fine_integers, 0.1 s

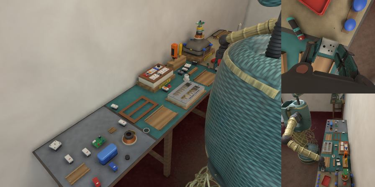R 694 -676 45, 1 0 -100, -97 -25 -1, 53. Camera -212 623 933, 68 -40 -61, -55 -84 -6
69445,-67573,4460,-24786,19278,-133,5266

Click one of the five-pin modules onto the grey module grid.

69402,-67671,4136,-24778,19267,-154,5264
